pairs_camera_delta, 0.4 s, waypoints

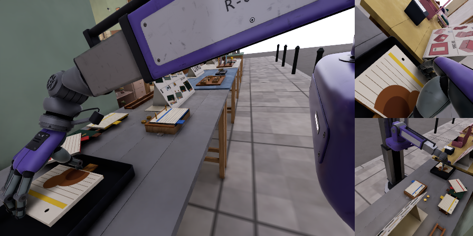R -280 160 360, 0 90 43, -39 40 -83, 93, tips 15 -19 118, 21 112 115, 4 111 119, -13 111 116, -29 102 98. Base. Camera 1107, -12 -91 -39

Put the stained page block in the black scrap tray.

position x=+4 y=+36 z=+14 rotation rx=+0.7 ry=-0.8 rz=+0.9 thumb thumb_x=-1 thumb_y=+24 thumb_z=+5 index index_x=+0 index_y=-16 index_z=+5 middle middle_x=+0 middle_y=-10 middle_z=+2 ring ring_x=+0 ring_y=-6 ring_z=+2 little little_x=+0 little_y=+0 little_z=+0
